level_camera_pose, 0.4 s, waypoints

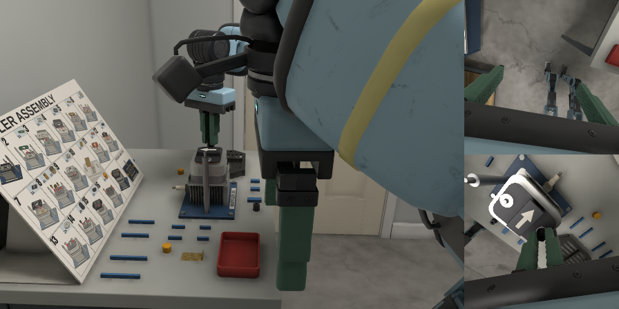R -52 325 861, -1 100 -1, -82 0 57, 12. L 43 190 288, 0 100 0, 1 0 100, 110. Base. Camera 471, 0 39 92, 100 0 0
R487581465499600499418500557012 L511547322500600500501500600110 B500500500

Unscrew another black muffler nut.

R487581465499600500405499468000 L510548322
